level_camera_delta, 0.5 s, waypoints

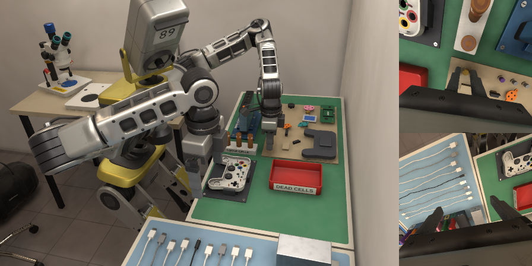R -26 490 588, 0 100 0, 39 0 92, 110. L 179 708 987, 0 100 0, 26 0 97, 24. Base. Camera 738, -5 54 84, 100 9 0

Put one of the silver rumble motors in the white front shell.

R500500500 L500500500500501500491 B500500500
